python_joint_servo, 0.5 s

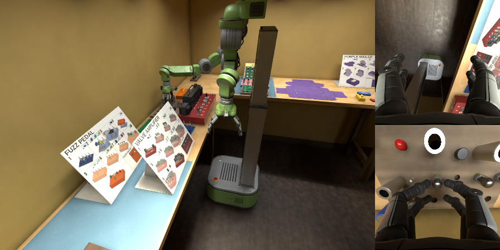R joints -25 30 17 46 143 113 77, 574 30 62, 0 0 -100, 0 100 0, 25, tips 19 -20 147, 18 21 147, -18 20 147, -18 -20 146. L joints 96 -29 90 53 118 150 -151, 45 574 203, 0 0 -100, 99 12 0, 126, tips 18 74 147, 18 -74 147, -18 -74 147, -18 74 147. Torso joints 839. Base. Camera -44 1382 722, 28 -81 -51, -95 -30 -4
right.servo_j([-0.428, 0.531, 0.298, 0.797, 2.494, 1.980, 1.345])
right.gripper.move(0.025)
right.move_thumb(0.019, -0.020, 0.147)
right.move_index(0.018, 0.021, 0.147)
right.move_middle(-0.018, 0.020, 0.147)
right.move_ring(-0.018, -0.020, 0.146)
left.servo_j([1.671, -0.508, 1.563, 0.928, 2.067, 2.616, -2.631])
left.gripper.move(0.126)
left.move_thumb(0.018, 0.074, 0.147)
left.move_index(0.018, -0.074, 0.147)
left.move_middle(-0.018, -0.074, 0.147)
left.move_ring(-0.018, 0.074, 0.147)
torso.move(0.839)
base.move(0.000, 0.000, 0.000)

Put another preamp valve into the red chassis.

right.gripper.move(0.003)
right.move_thumb(0.019, -0.014, 0.145)
right.move_index(0.018, 0.013, 0.145)
right.move_middle(-0.018, 0.012, 0.145)
right.move_ring(-0.018, -0.014, 0.145)
